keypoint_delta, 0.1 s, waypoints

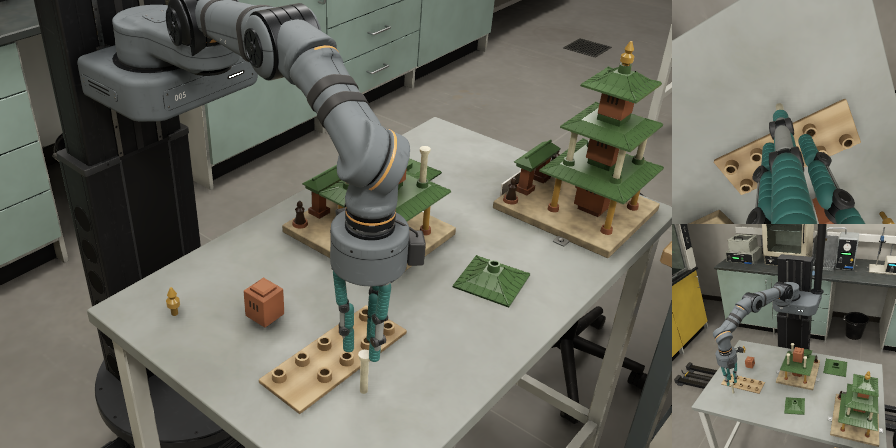R 44 756 810, -1 100 0, -46 -1 -89, 31. Camera 856, 0 57 82, 100 0 0

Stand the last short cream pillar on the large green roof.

R500522500500500500500500500
